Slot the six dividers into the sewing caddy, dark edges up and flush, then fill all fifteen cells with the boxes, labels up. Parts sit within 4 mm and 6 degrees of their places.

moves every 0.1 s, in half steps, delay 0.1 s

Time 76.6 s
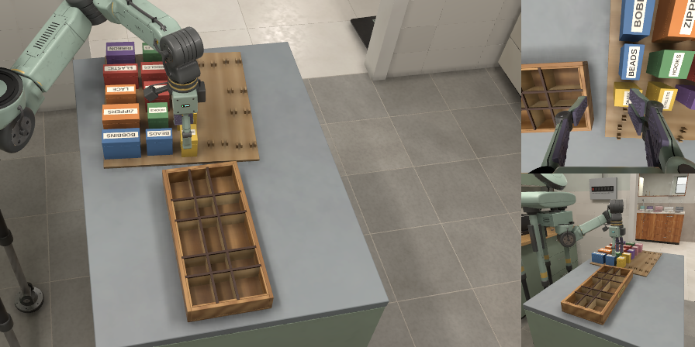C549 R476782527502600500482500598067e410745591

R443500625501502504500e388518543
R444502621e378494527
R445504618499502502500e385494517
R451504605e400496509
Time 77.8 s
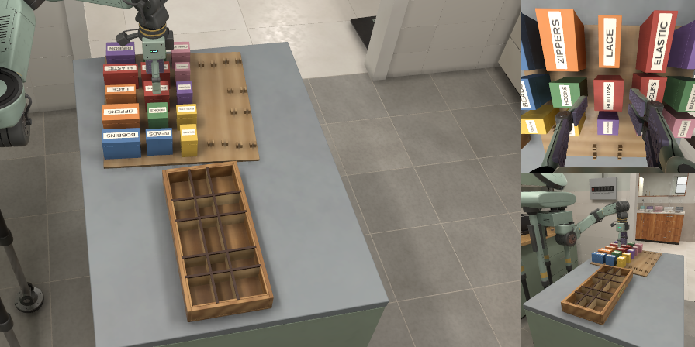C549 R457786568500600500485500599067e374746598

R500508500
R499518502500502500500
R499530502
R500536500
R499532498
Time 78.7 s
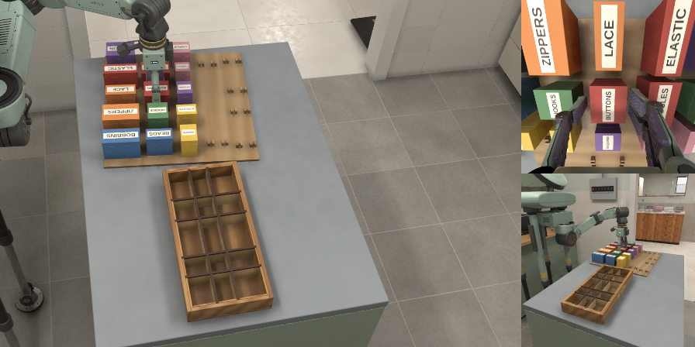C549 R457794568500600500486500599067e374751599

R500500500
R500500500500500500478
hold
hold
hold
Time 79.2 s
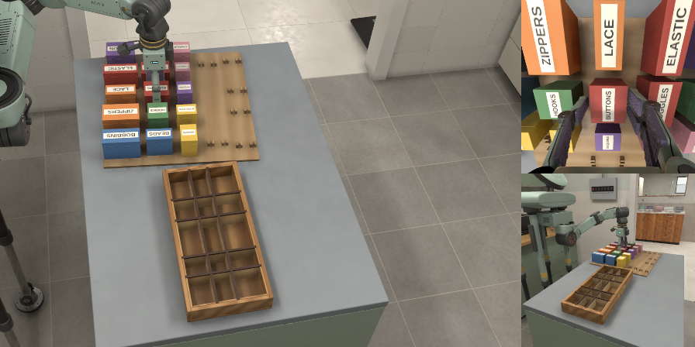C549 R457794568500600500486500599056e374751599

hold
hold
hold
hold
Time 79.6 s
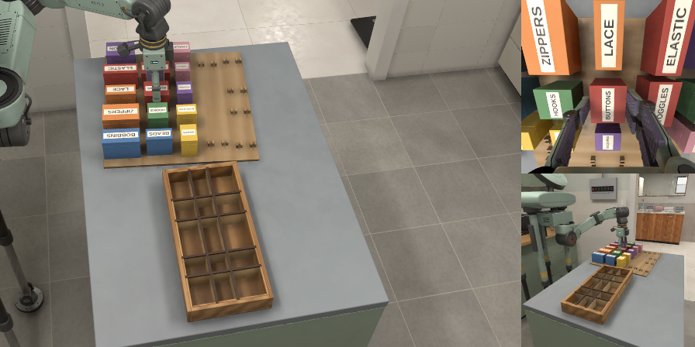C549 R457794568500600500486500599053e374751599

R500494500
R500484500
R500462500e504478493
R501442498e505466489
R506430487500504500500e514462487
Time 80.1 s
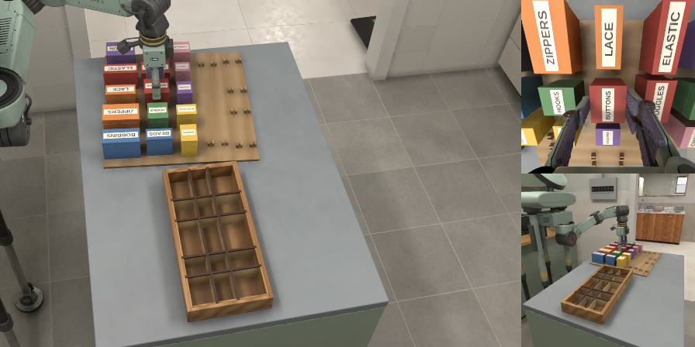C549 R457789568500600500486500599053e374747598

R512430472500510500500e527462487
R525442443499518502500e552464486
R539460415499526502500e573468484
R550478392500534500500e593472479
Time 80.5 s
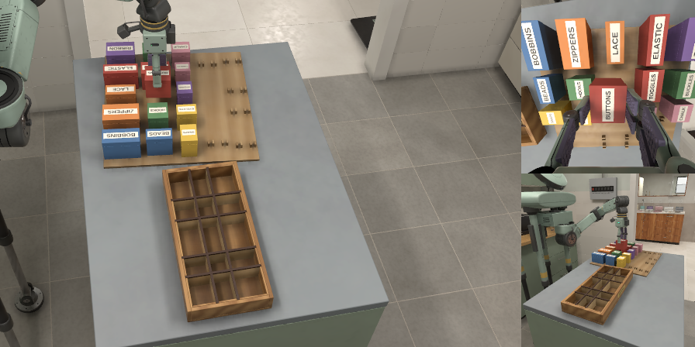C549 R460775559500600500495500600053e385739595

R555492382500536500500e601480475
R555500374498538499500e607484466
R557502375498540499500e608486456
R556500377499540498500e609488448
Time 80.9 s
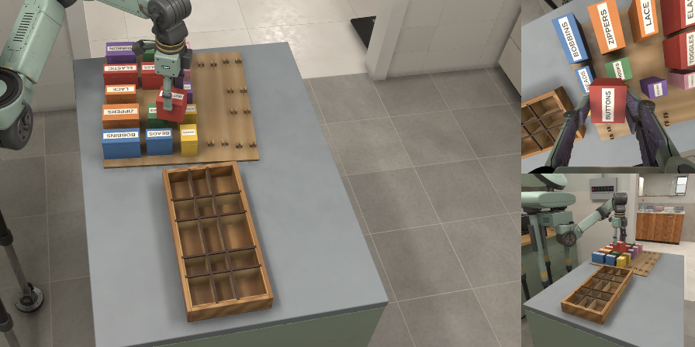C549 R471773537499600500519500598053e401736590

R557500375499538498500e609490438
R556500377499538498500e603492430
R557500373498540499500e602496419
R557500373499540498500e598500412
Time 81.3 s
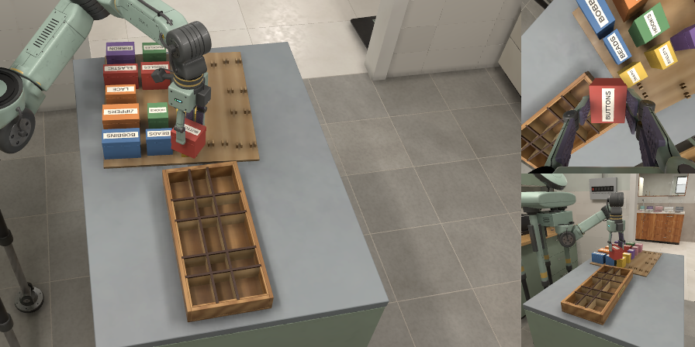C549 R484773508499600500550500587053e430733572

R556502377499538498500e589504407
R559502375499538498500e584506397
R559502375499538498500e578510387
R559500373499540498500e567512382
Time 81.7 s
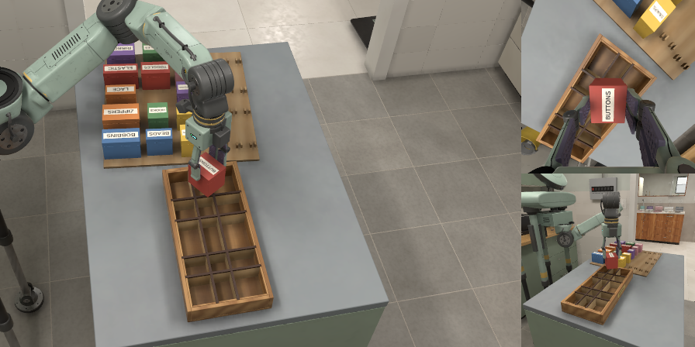C549 R496773481499600500572501569053e449734550

R556500377499538498500e556514377
R557502375499540498500e546516368
R558506379499538498500e535520364
R556516383499536498500e525524363
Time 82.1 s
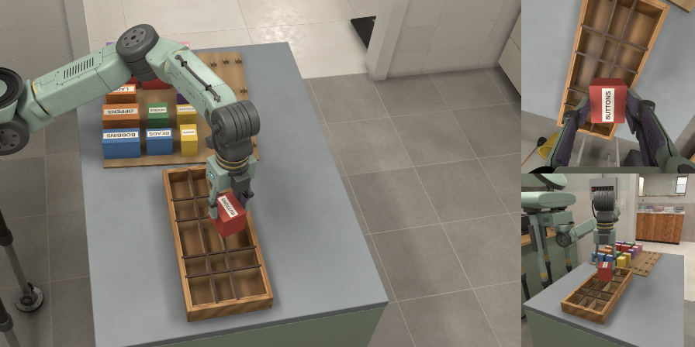C549 R508773454499600500589501546053e459738521

R552528392499534498500e515528369
R540540418501526496500
R527542449501516496500
R515530475499508498500
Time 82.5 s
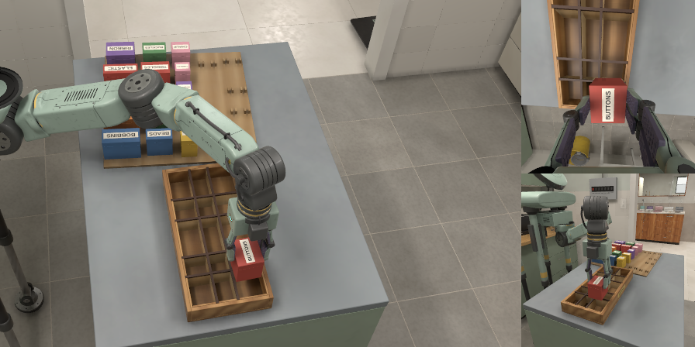C549 R517779434499600501597501525053e461743498

R509520492
hold
R501504502
hold
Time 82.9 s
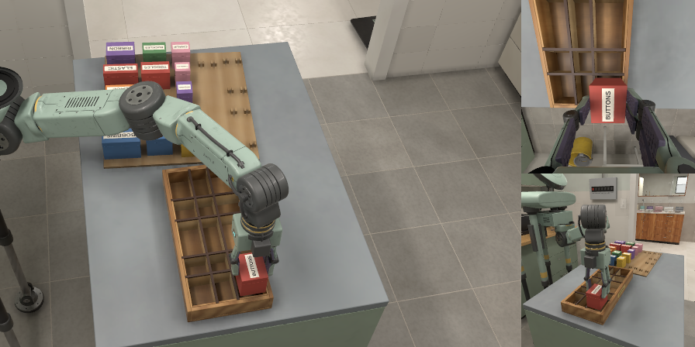C549 R518783432500600500597500523053e461745498

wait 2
R499502502
R499506502500502500500
R499512502
R499516502
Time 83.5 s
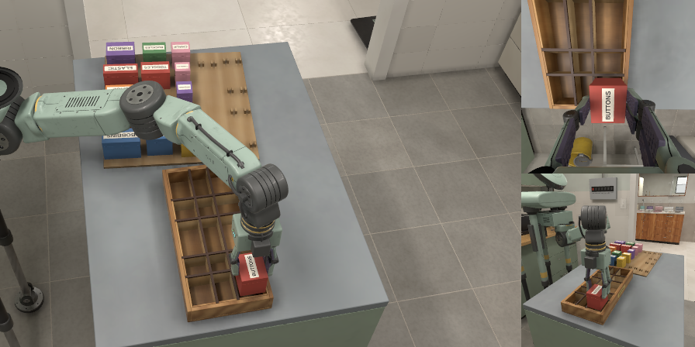C549 R518784432500600500597500522053e462746499

R500524500
R500530500
R500534500
R500532500
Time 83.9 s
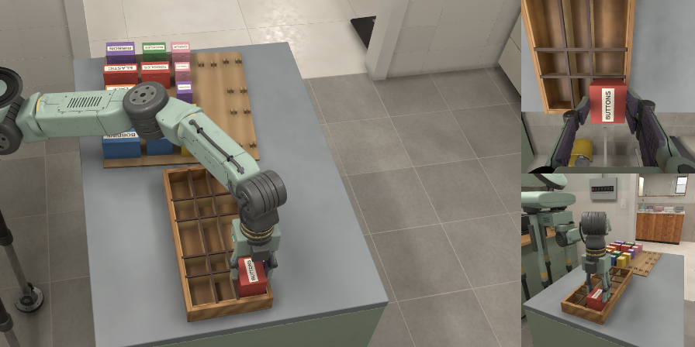C549 R518789432500600500597500522053e463749501

R500524500e502506507
R500516500e501500504
R500508500
hold
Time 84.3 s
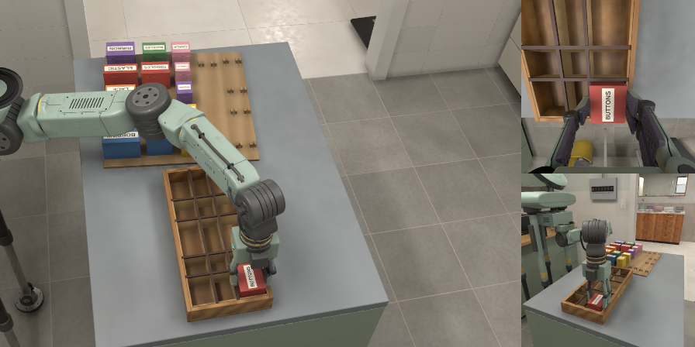C549 R518794432500600500597500522053e463750502

hold
R500504500500500500510
R500504500500500500508
hold
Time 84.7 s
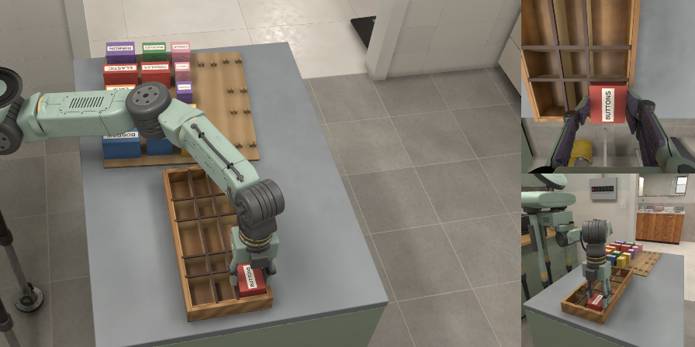C549 R518794432500600500597500523053e463750503

hold
hold
hold
hold
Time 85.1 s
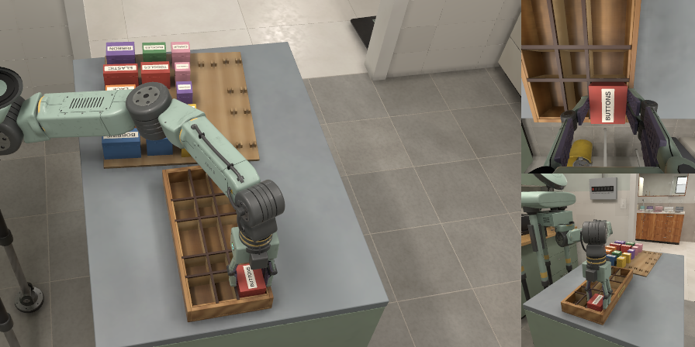C549 R518795432500600500597500523061e464750503

R500498500
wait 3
R500494500
R499484502
R497464510500498500500
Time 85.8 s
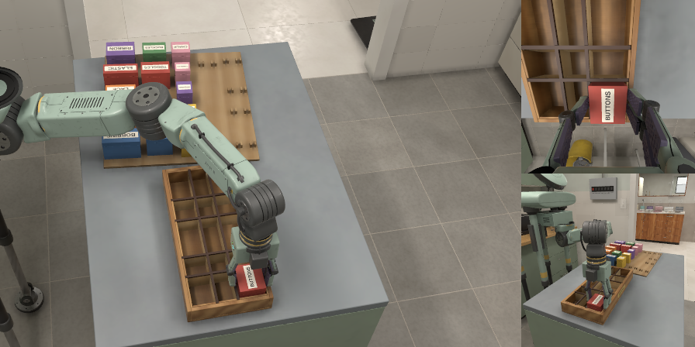C549 R518794432500600500597500522061e463749502

R491450523500494500500
R481450551500486500500
R471460579500480500500e491468591
R462476604500476500500e484470620
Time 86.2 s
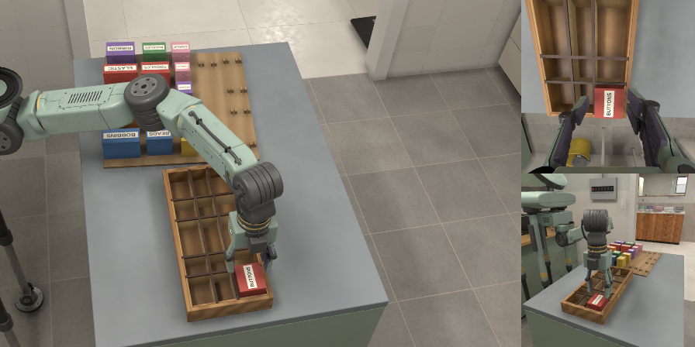C549 R516784440501600500596500529061e462744513

R453490620501472502500e475478637
R451498625501470502500e468486634
R452502630501468502500e456488631
R451502627499470502500e446490624
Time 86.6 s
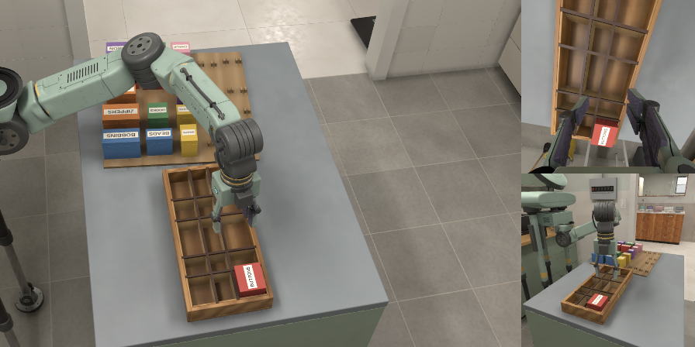C549 R506782465501600500588499548061e455740542

R451500627499470502500e438492615
R451500627501468504500e431496609
R451500625501468504500e426498599
R451502627501470502500e416500597
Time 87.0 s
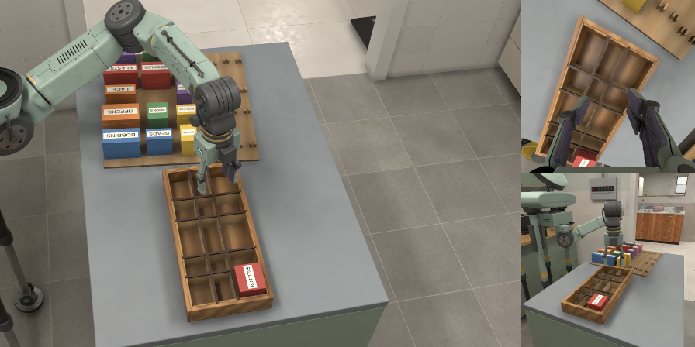C549 R496782492501600500574500567061e440738566

R451500627501470502500e410502589
R450500629499468502500e403504583
R451502625499470502500e405508570
R452502630501470502500e401510563
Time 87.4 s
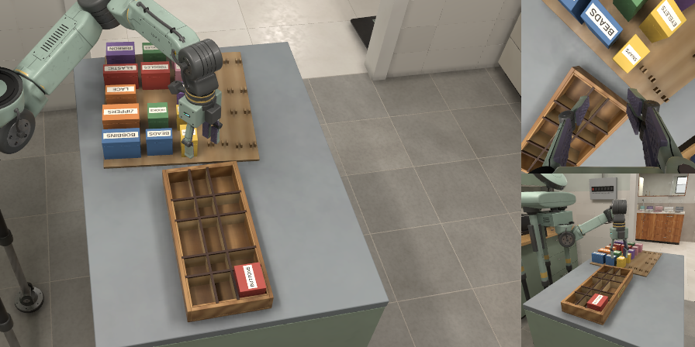C549 R485782518501600499558500582061e420739584

R452500630501468502500e399514556
R450500629501468502500e397514547
R451500627501470502500e400514538
R451500627499470502500e402514530
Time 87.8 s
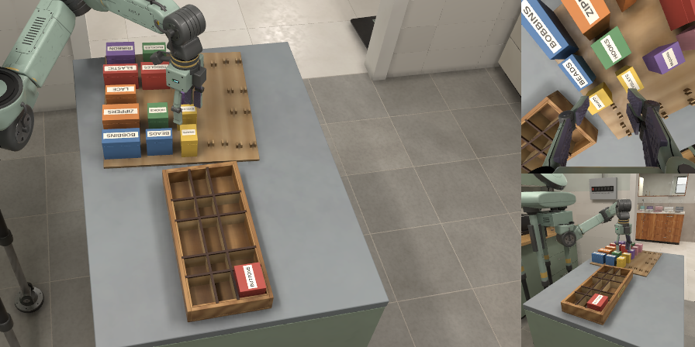C549 R475782545500600500538500593061e398742594

R453502626500470500500e408516524
R453502626502470501500e415512515
R451500627501468502500e420514510
R451500625501468502500e429516507
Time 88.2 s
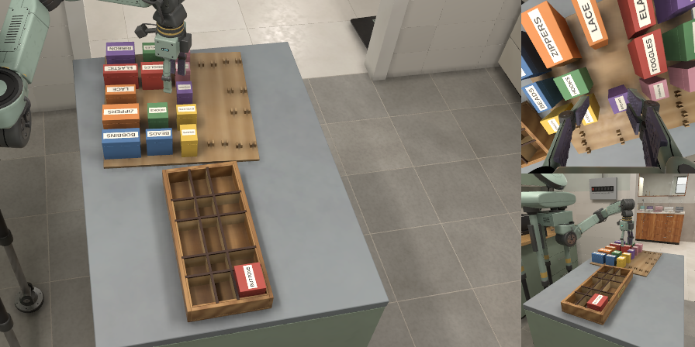C549 R465782572500600500516500599061e379746598

R451502625502470501500e437512503
R455502620502472501500e446508499
R459504607502474501500e457506498
R470512581502480501500e468494495
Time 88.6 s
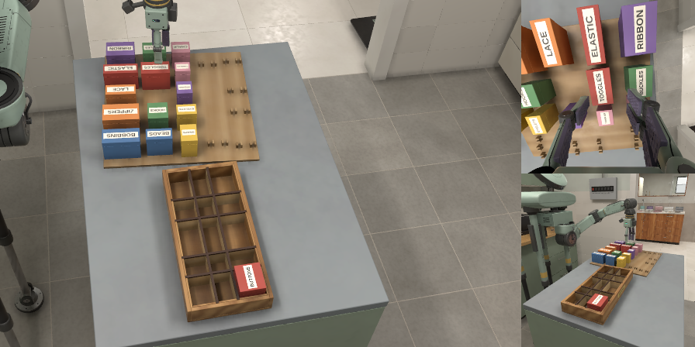C549 R455782598500600499495501600061e368748598

R480518555502486501500e474482490
R490516526e486484492
R497510510
R501504502500500500500
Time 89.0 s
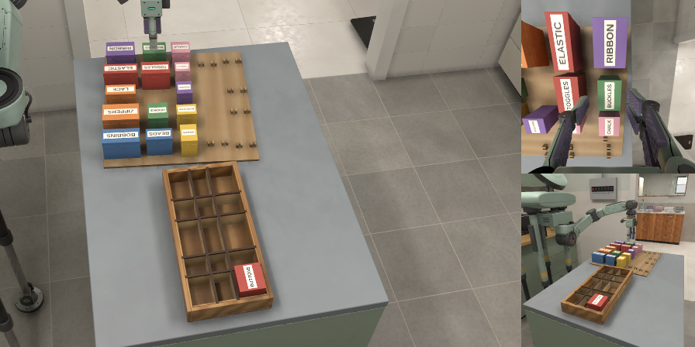C549 R451785608500600500486500599061e364746597

R500504500
hold
hold
hold
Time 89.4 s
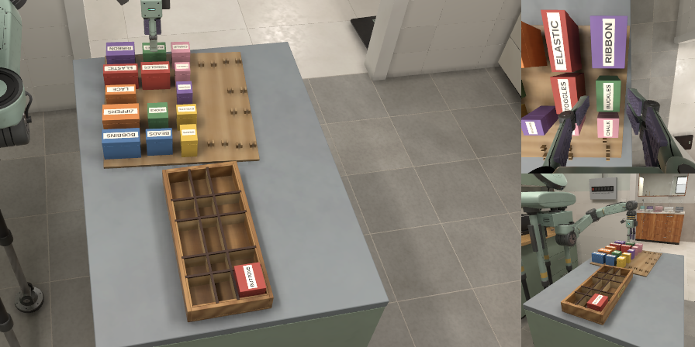C549 R451786608500600500486500599061e364746597

R500506500500500500497
R500516500
R500528500
R500534500
R500530500
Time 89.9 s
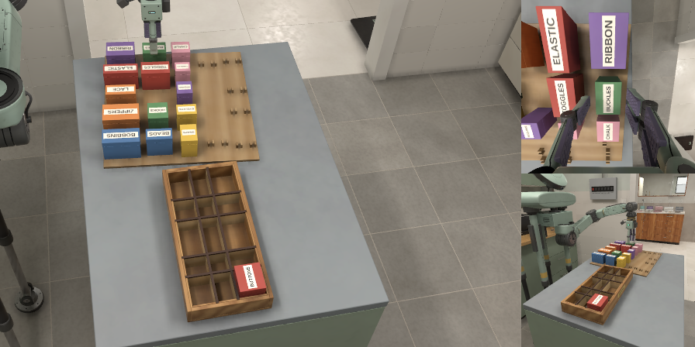C549 R451790608500600500486500599058e363749598

R500522500
R500510500
R500504500
hold
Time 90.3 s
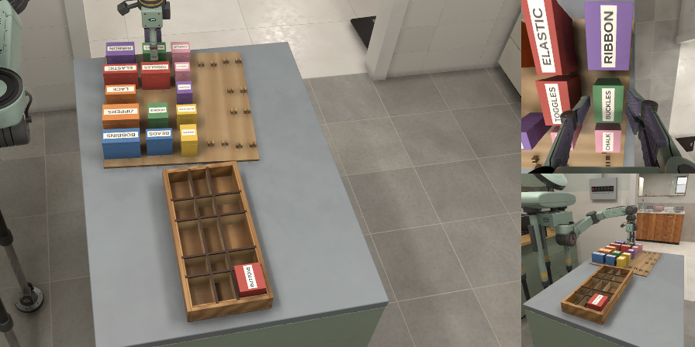C549 R451794608500600500486500599058e363751598

hold
R500500500500500500477
hold
hold
hold
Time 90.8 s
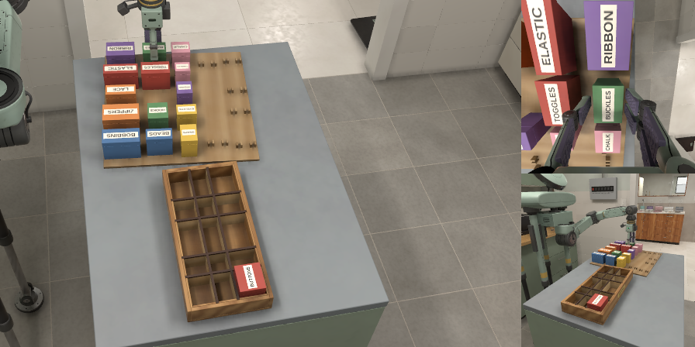C549 R451794608500600500486500599048e363751598

hold
hold
hold
hold
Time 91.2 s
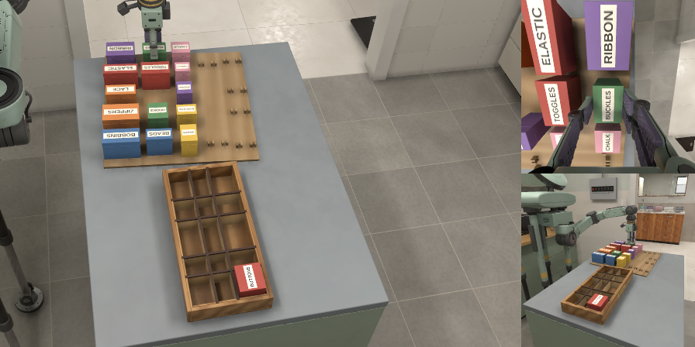C549 R451794608500600500486500599044e363751598

R500492500e497490497
R500482500e501484496
R500460500e506476493
R501440496e507472491
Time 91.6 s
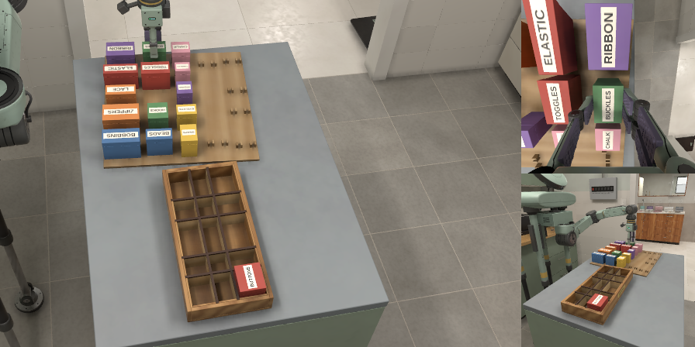C549 R451792608500600500486500599043e363748597

R504428485500504500500e513466489
R508428465500508500500e518462488
R518440430500516500500e519470491
R525460399500524500500e525474493
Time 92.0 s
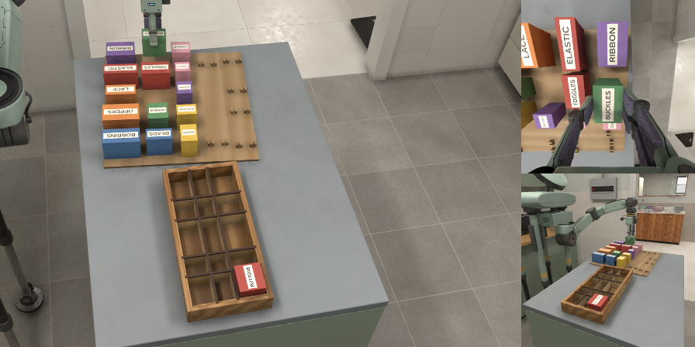C549 R452777603500600500490500599043e366741595

R529482377500530500500e533480495
R531496370500530500500e545484496
R533500362500532500500e553486496
R532500361498532501500e562484493
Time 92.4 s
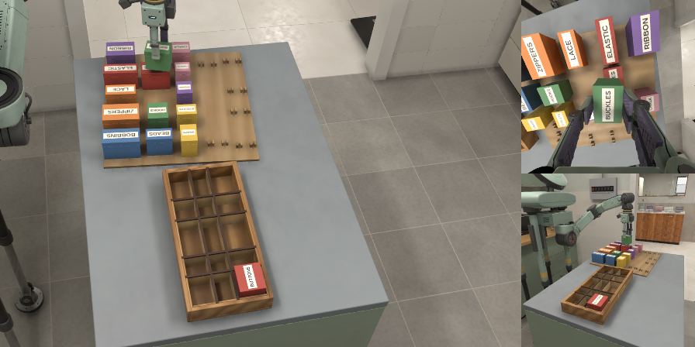C549 R459773577500600501511499599043e375737594

R532500359498532501500e572482489
R533500362498532499500e580480483
R534500360498534499500e599502487
R534502360498532499500e613512483
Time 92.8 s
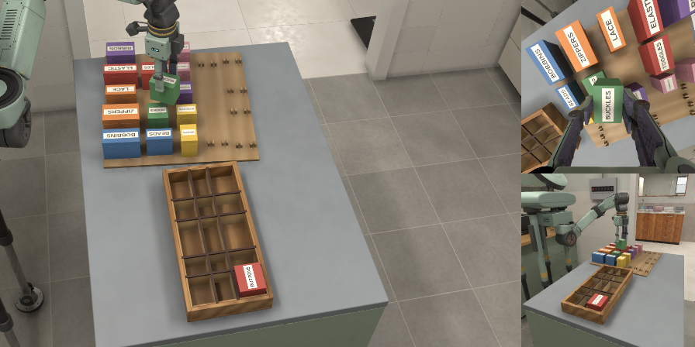C549 R465773547500600501535499594043e393734591

R533502364498532499500e609498467
R531500363498532499500e615502456
R532500359498532499500e624512446
R534502360498532499500e617504432
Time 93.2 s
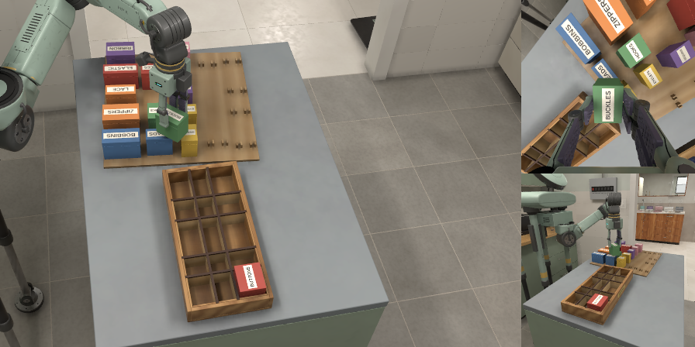C549 R472773518500600501556499583043e418734582

R533500362498532499500e602490419
R533498364498532499500e597494409
R534500360498534499500e606518399
R536502360499532498500
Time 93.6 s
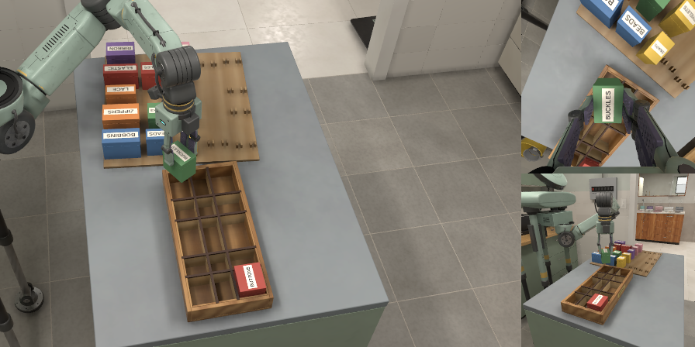C549 R479773489499600501574500567043e441735562

R533502362499532498500
R533500364499532498500
R533502364499532498500e550502375
R535504362499532498500e539502370
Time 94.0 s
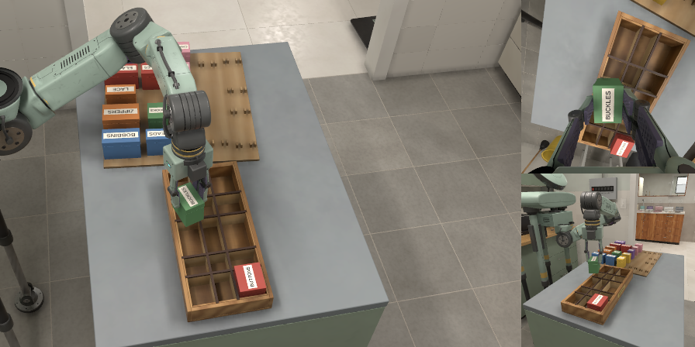C549 R486773459499600501588500548043e455736536

R533512370499530498500e532514374
R531524378498528499500e524522380
R525538407499520498500e515522413
R518542437499514498500e508520444
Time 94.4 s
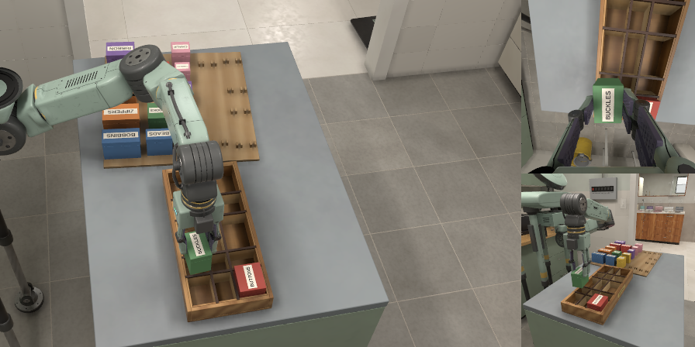C549 R492777432499600501596501528043e461740511

R511532470499508498500e504516478
R507518491
R504508501
R502504501
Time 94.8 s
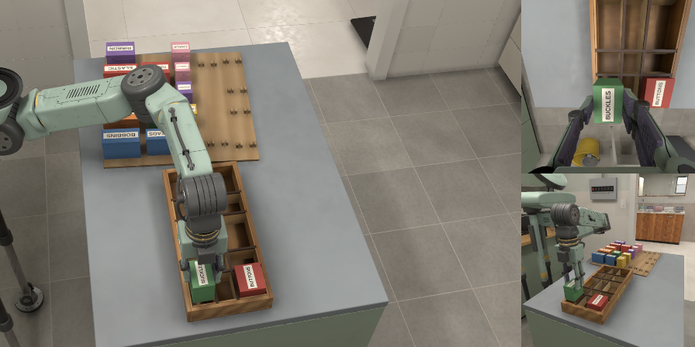C549 R494783426500600500597500523043e461742508

hold
hold
hold
R501502502
R501506502
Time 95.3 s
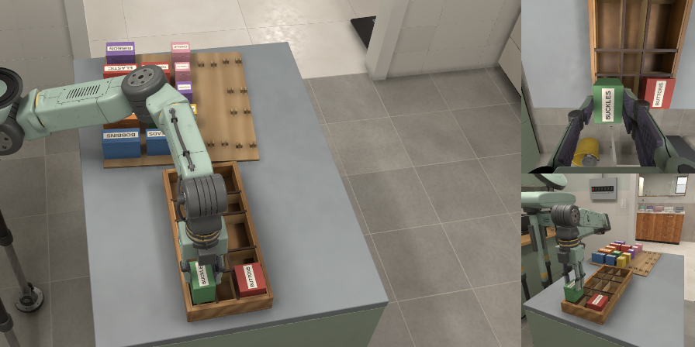C549 R494783426500600500597500523043e461742508

R499510502
R500516500
R500524500
R500530500
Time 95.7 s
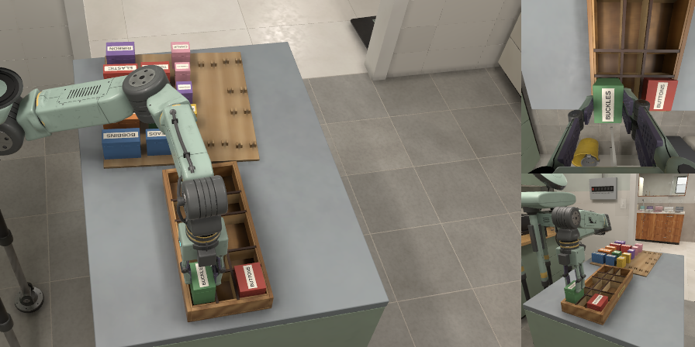C549 R494786427500600500597500523043e462744509

R500534500
R500532500
R500524500
R500516500
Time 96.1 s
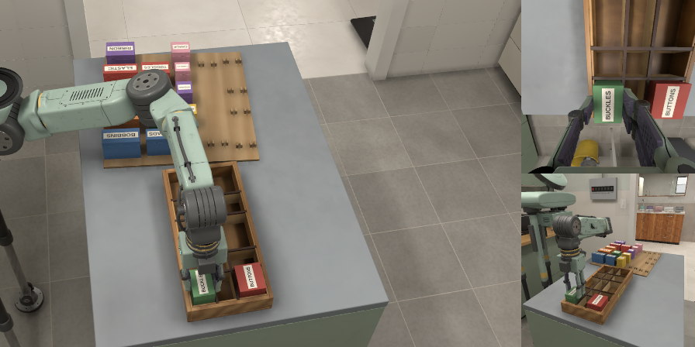C549 R494793427500600500597500523043e463748510

R500508500
hold
hold
R500502500500500500510
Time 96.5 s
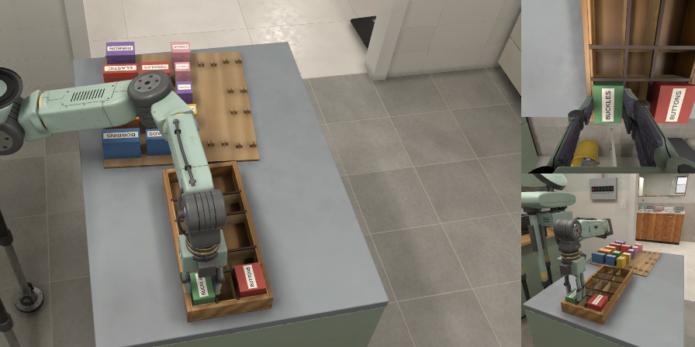C549 R494794427500600500597500523043e464748510

R500502500500500500508
hold
hold
hold
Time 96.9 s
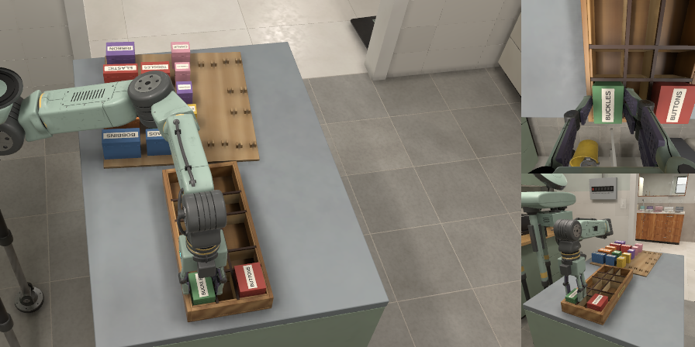C549 R494794427500600500597500523052e464749510

hold
R500494500500500500507
R499484502e496486501
R495466509500498500500e492476506
R490452520500492500500e491472518
R475450545500480500500e489470545
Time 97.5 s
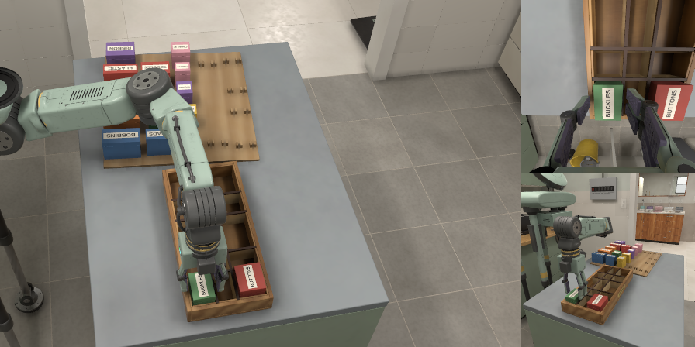C549 R493789428500600500597500524059e462744512

R463458571500470500500e485470575
R450476596500460500500e477472604
R442490606499454502500e469476616
R438498615499450502500e458480623
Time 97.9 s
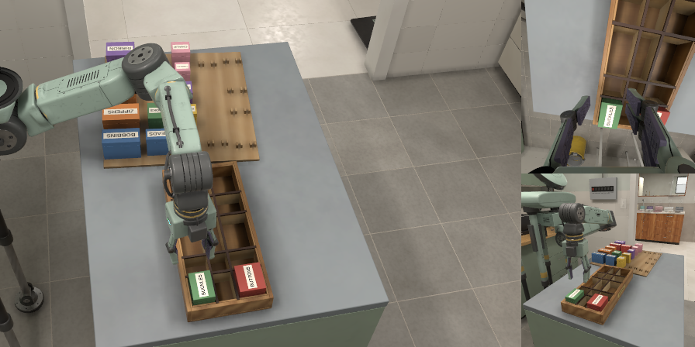C549 R485782444501600500588499547059e457738532

R437500617501450502500e459502619
R437502619501448502500e456518616
R438500615501450502500e445512611
R436500621501448502500e426502614
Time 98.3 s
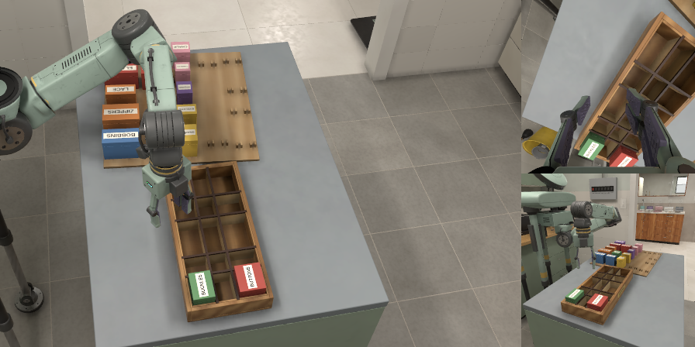C549 R471782468501600499566500576059e447739557

R435500619501450502500e412498610
R435502617501450504500e400500602
R437500617501448504500
R438500615501450502500
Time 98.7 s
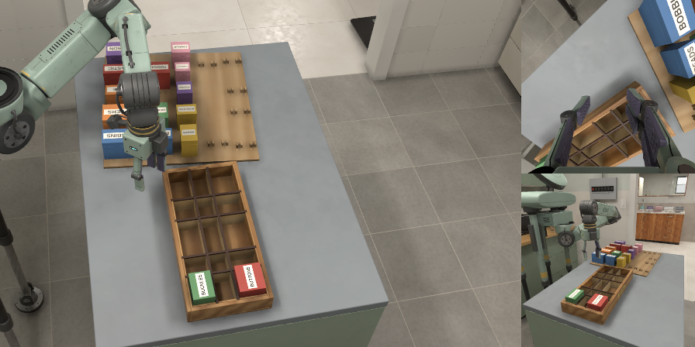C549 R458782493501600500534500594059e426740580

R437500617501450502500e369514581
R439502610499452502500e358508565
R446504601501456502500e367514551
R460512574501468502500e406520531
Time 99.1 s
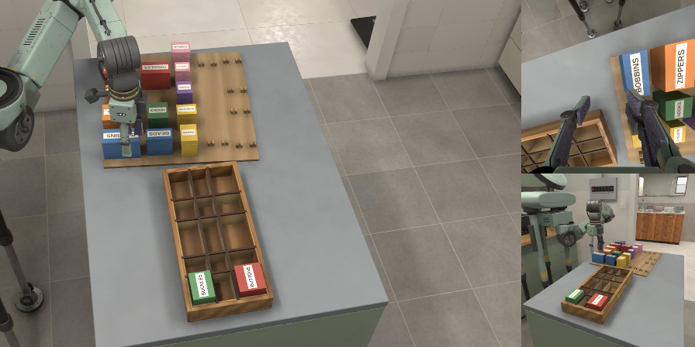C549 R445782517501600499499501600059e397743594

R476518547501480502500e443520519
R487516523502490501500e470512510
R495510509e489504503
hold
